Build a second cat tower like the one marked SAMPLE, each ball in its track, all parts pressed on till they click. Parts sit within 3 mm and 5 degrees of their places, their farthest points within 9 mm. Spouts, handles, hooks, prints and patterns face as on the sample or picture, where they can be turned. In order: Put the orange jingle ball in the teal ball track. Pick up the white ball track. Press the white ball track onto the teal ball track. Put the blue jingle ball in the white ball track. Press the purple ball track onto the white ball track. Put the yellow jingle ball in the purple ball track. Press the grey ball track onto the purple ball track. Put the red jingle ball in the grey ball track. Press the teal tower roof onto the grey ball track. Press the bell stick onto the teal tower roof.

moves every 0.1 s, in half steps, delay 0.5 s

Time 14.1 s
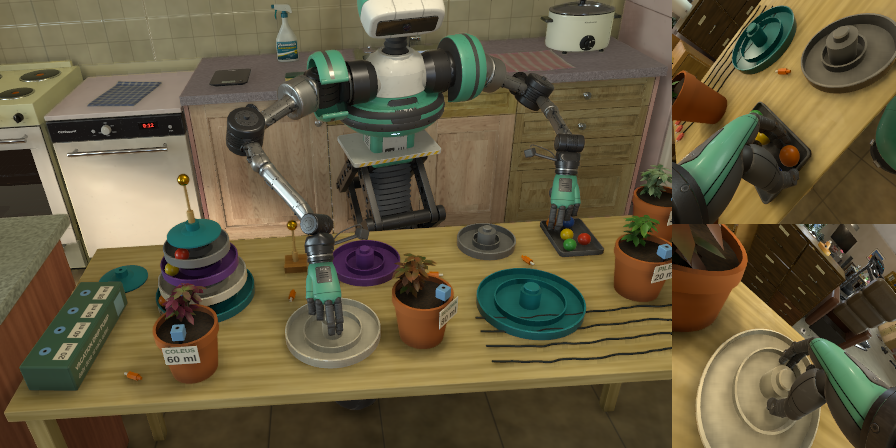C531 R485721513500600500512500401053t515512625i524581626m506580625r490540566l479539559e435638599 L645722617505598521522478595039t515481624i524427626m507427625r490460566l479461560e648660713

Rt500505499i500498499m500497499r500500499 Lt501491498i499506498m500502498r500500499l500500499
Rt501513498i499496499m500494498r500500498l500500498 L500496500t501484497i499508498m500505498r500500497l500500497
Rt502519497i499494499m500492498r500500497 L500476500500504500500t501485497
Rt502519497i499492499m500491498r500500497l501500497 L497452497498508501500i499508498r500500497l501500497
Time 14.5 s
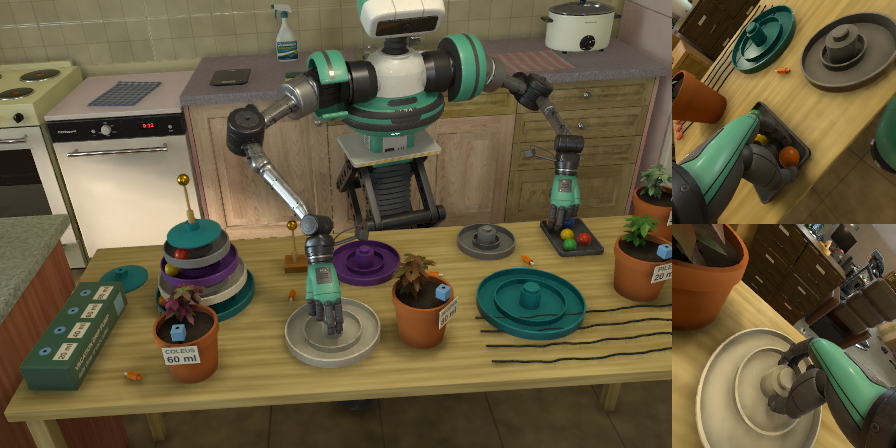C531 R485722513500600500512500401044t515516625i524575626m506575626r490540566l479539559e435638599 L645723617505598521522478595030t515477625i524433626m507432625r490460566l479461560e648660713

Ri499491498m500490498r500500497 L486442488497516503500m499506498r500500497
Rt501518497i499490498r500500497l501500498 L475446475497526503500t502486497r500500497l501499498
Rr500500497l500500498 L462462460497532503500i498509498r500500497l500500498e534460453
Ri499491498r500500497l500500498 L455478450497534505500t502483496i498510497m500507498r500500497l500500498e533464440
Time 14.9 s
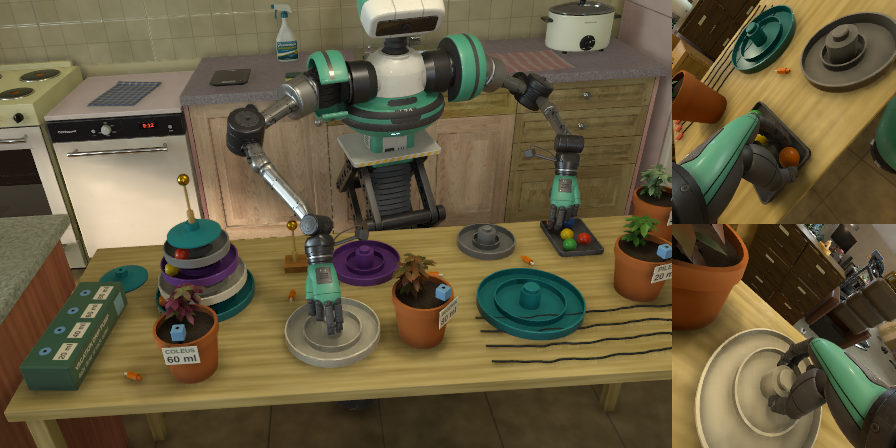C531 R485722513500600500512500401042t515516624i524573625m506574625r490540565l479539559e435638599 L645722617505598521522478595028t515477625i524435626m507434625r490460565l479461559e648660713

L452490443494534507500t502482495m500507497l500500498e511514437
Rr500501498l500501498 L451498439494534507500t502481495i498511497r500499498l500499498
L448502436494536507500l500499498
L448502434493536504500
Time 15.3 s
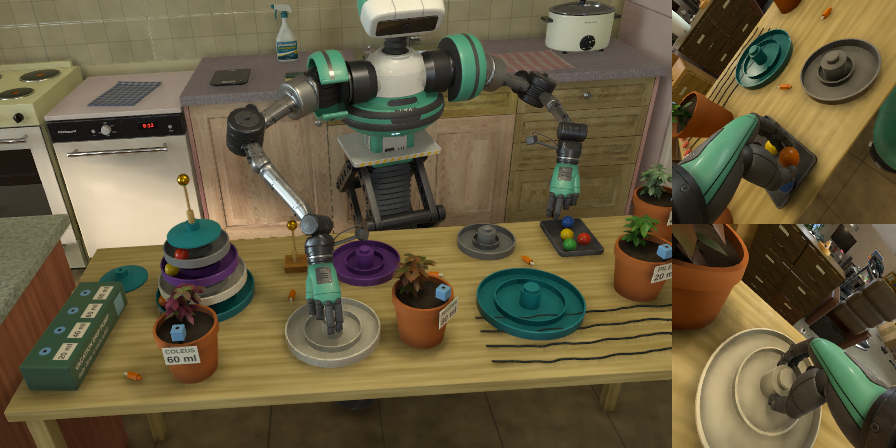C531 R485722513500600499512499401041t516517624i524572626m506573626r490540562l479539556e435638599 L642711614506598519534481592027t515476625i524434626m506434625r490460561l479460556e651657710

Rm500491497r499501498l500501499 L451502430493536504500r499499499l500499499
L454502429495536505500
L458504428495536505500
Rr500502499l500501499 L460506428493536504500r500498499
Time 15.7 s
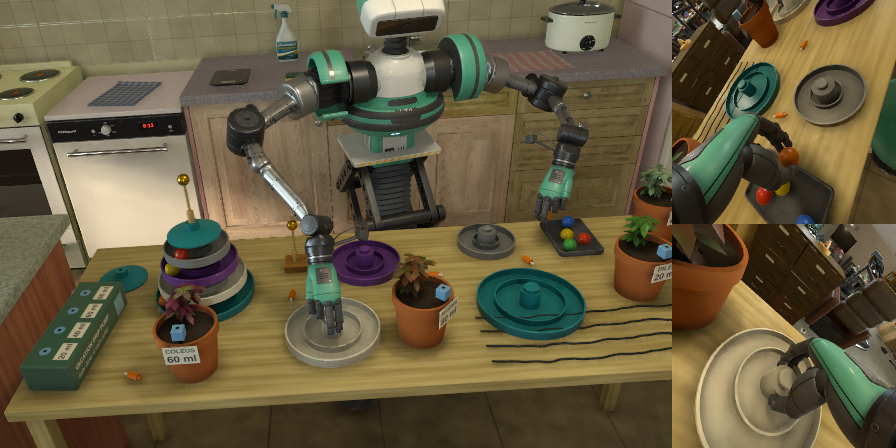C531 R485722513500600499512500401041t516517624i524572625m506573626r490540559l479540553e435638599 L632709602506599514557485581026t515476624i524435626m506434625r490460558l479460553e654659696

L460508428493536504500
L460510428493536504500
L460512428495536505500
L463516433495534505500
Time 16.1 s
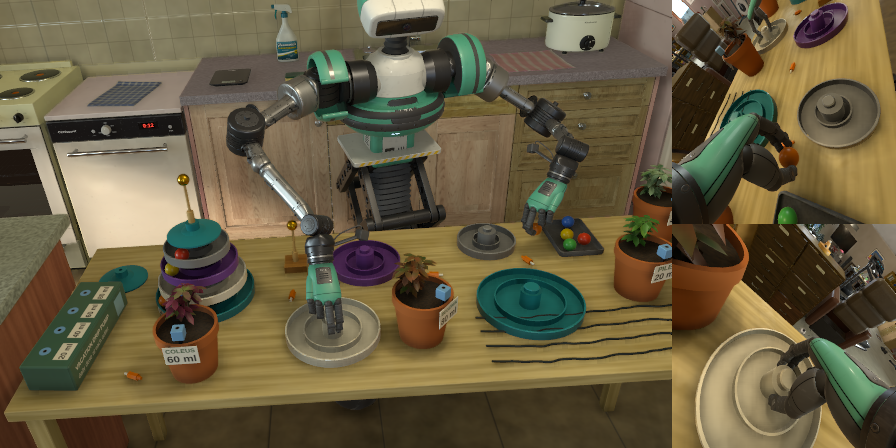C531 R485722513500600500512500401041t516517624i524572625m506573625r490541557l478541552e435638599 L621710587506599509577490563026t515476624i524435626m506434625r490459557l478459551e648670677

L470520447495530505500
L480522464495522503500
L490514481496512501500
hold
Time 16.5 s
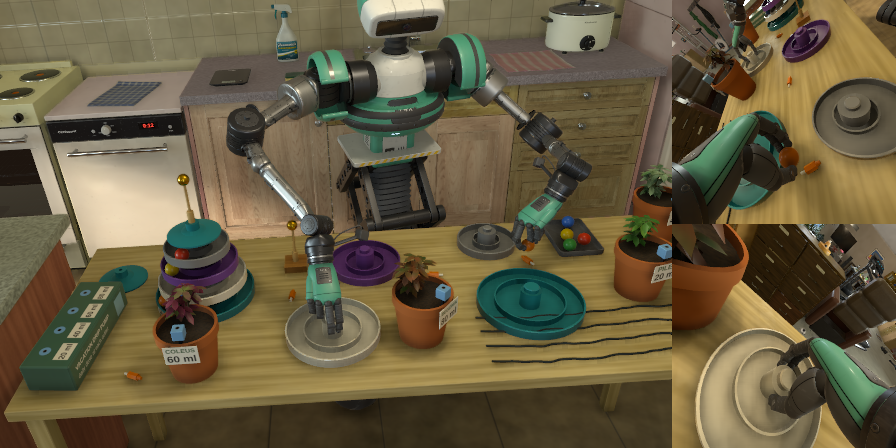C531 R485722513500600500512500401041t516517624i524572625m506573625r490543556l478542551e435638599 L612712571503600504592495539026t515476624i524435626m506434625r490457556l478458551e639673657

hold
hold
hold
hold
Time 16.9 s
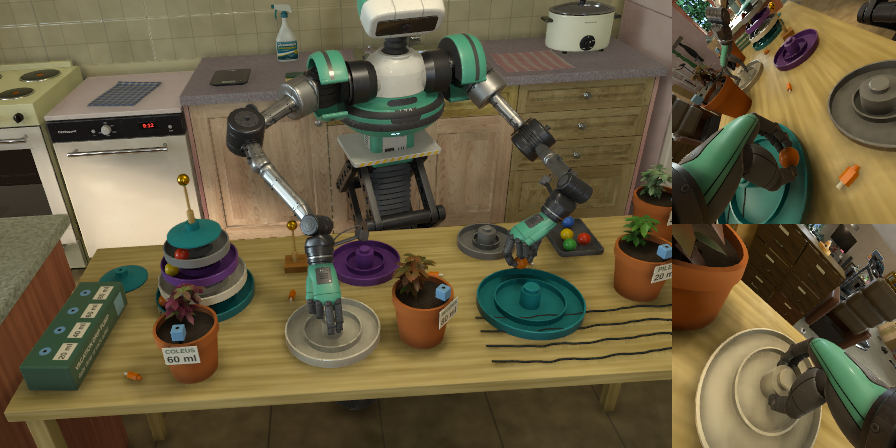C531 R485722513500600500512500401041t516517624i524572625m506573625r490543556l478542551e435638599 L605716559500600501598500517026t515476624i524435626m506434625r490457556l478458551e629671642

L496518499t501489498i499507498m500504499
L494534499t500498500i500501500m500501500
L494532499t500501500i500499500m500499500
L498520500t500501500i500498500m500498500
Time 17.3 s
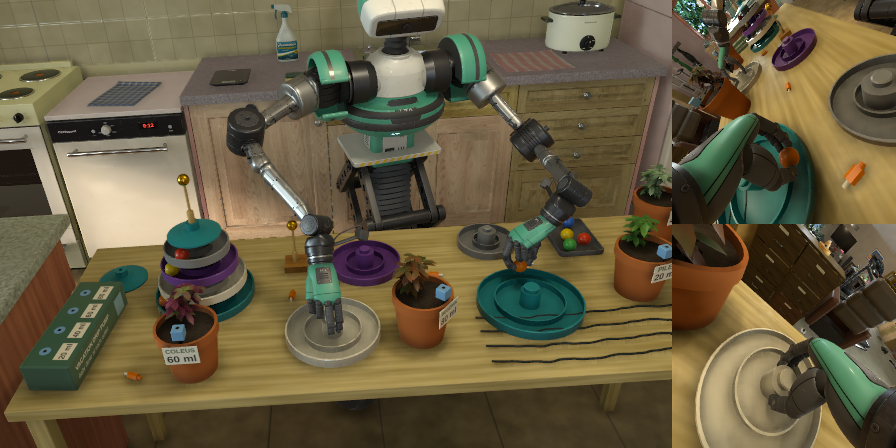C531 R485722513500600500512500401041t516517624i524572625m506573625r490543556l478542551e435638599 L604717558500600499599500516026t515476624i524435626m506434625r490457556l478458551e628671641

L500508500t500501500i500498500m500498500
L502496500t500502500i500497500m500497500
L501472502500496498500t500507500i500491500m500493500r500502502l500501501
L504450507502492499500t500511499i500487499m500488500r500501504l501503503
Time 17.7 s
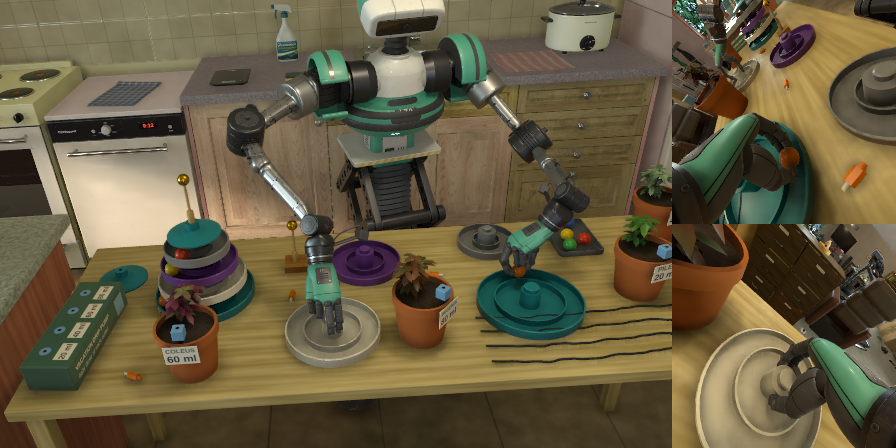C531 R485722513500600500512500401041t516517624i524572625m506573625r490543556l478542551e435638599 L604721558500600500599500516028t515477625i524434626m506434625r490457556l478458551e627672641

L519444525503488497500t500508499i500489499m500489500r500503504l501502505
L537452544503484495500r500501506l500501503
L553468562503480495500r500500504l500500502
L562482573503478495500r500500504l500500502
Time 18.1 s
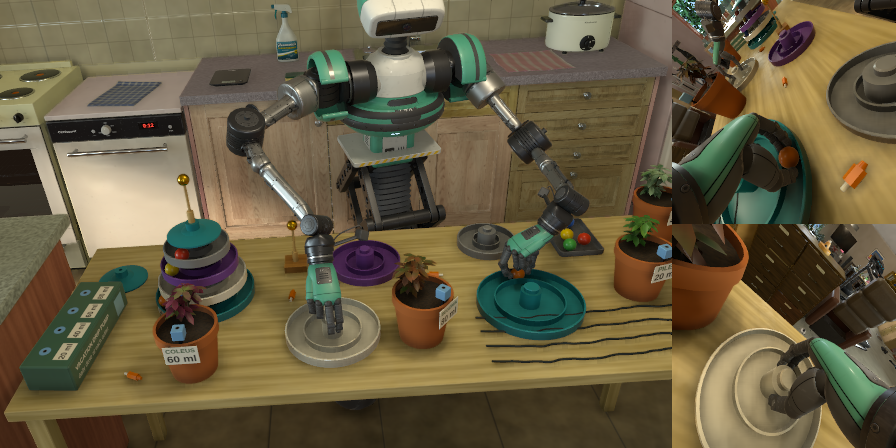C531 R485722513500600500512500401041t516517624i524572625m506573625r490543556l478542551e435638599 L604722558500600500599500516034t515479625i524430626m506430625r490457556l478458551e626672641

L567490578505476495500
L567494578505476495500r500500502l501500502
L568494576505478495500e547476588
L567494578506478493500r500500501l501500502
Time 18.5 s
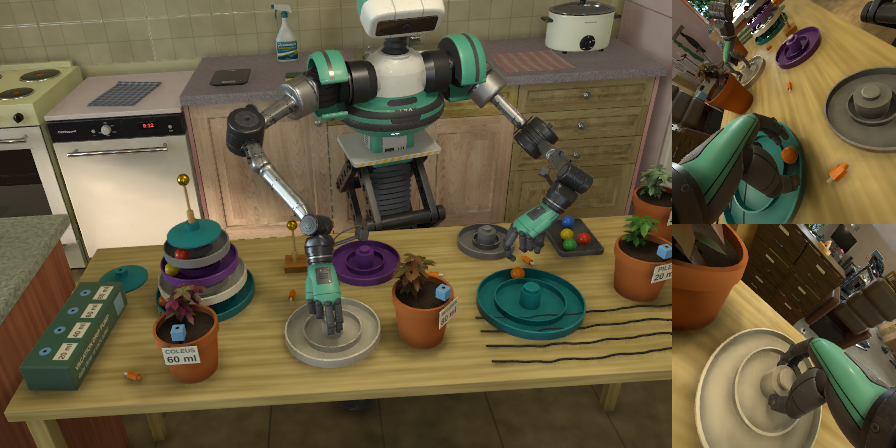C531 R485722513500600500512500401041t516517624i524572625m506573625r490543556l478542551e435638599 L609711564504600501596496526055t514488624i524418625m506418625r490460562l478461556e633672647

L567496578506478493500
L567498578505478495500l500500501
L569500579505476495500
L568504576504478493500
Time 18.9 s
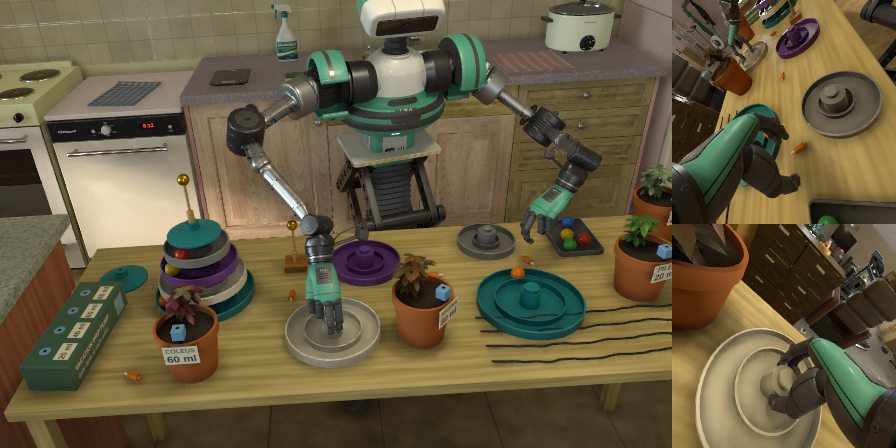C531 R485722513500600500512500401041t516517624i524572625m506573625r490543556l478542551e435638599 L624709581508600505590491543056t514489624i524418625m506418625r490460565l479461558e644671666

L555506563503482495500
L541508551505486497500
L535510543503488497500e506448536
L530514536503488497500e494494534
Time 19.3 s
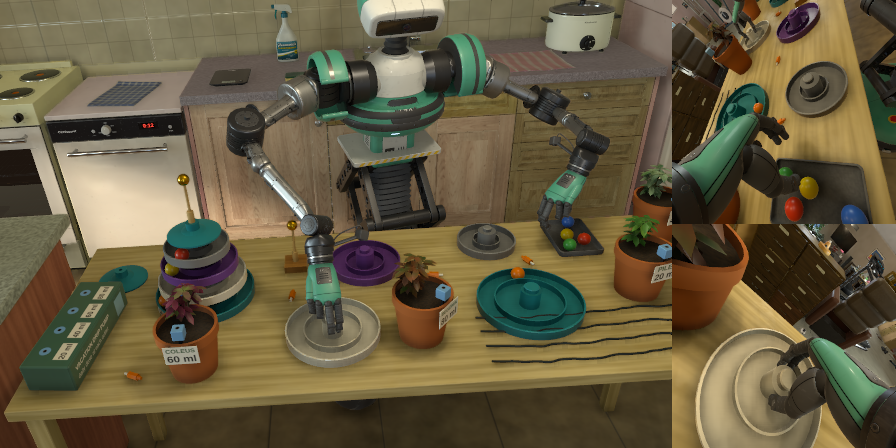C531 R485722513500600500512500401041t516517624i524572625m506573625r490543556l478542551e435638599 L639708599511599510581485557056t514489624i524418625m506418625r490460566l479461560e653663686

L527524533503488497500e484530531
L519524525503490497500e487528521
L509512513
L501504502
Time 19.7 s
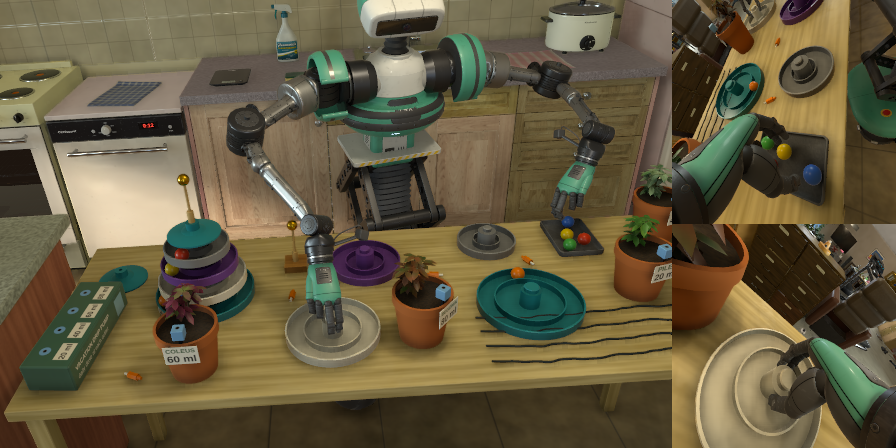C531 R485722513500600500512500401041t516517624i524572625m506573625r490543556l478542551e435638599 L650709612513598513572481567056t515489624i524418625m506418625r490460566l479461560e657647700

hold
hold
R501472504500498500500t502529493i498486497m500486496r500500501l500499501
R503444513500496500500t504541486i497480494m500480493
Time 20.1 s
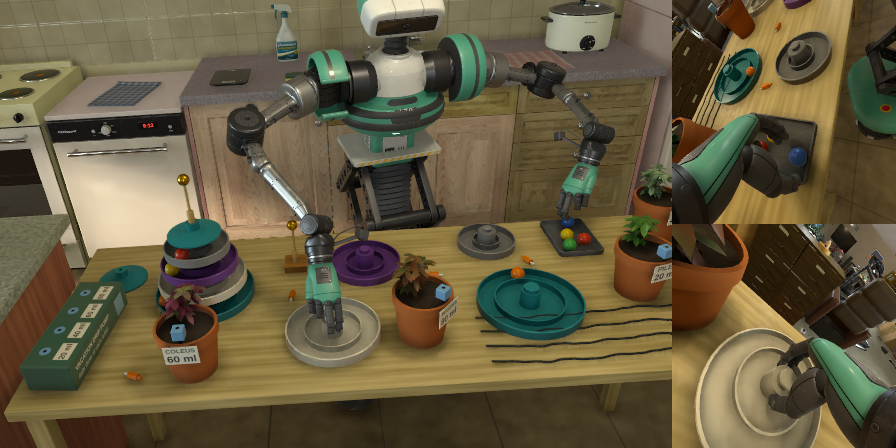C531 R485722513500600500512500401041t516517624i524572625m506573625r490543556l478542551e435638599 L655713618514598516566479572056t515489624i524418625m506418625r490460566l479461560e655649707

R507428537500492500500t504542485
R513428563502490500500t504542485i497478494m499479492r500500499l501500500
R523440584502490500500
R531458594500490500500
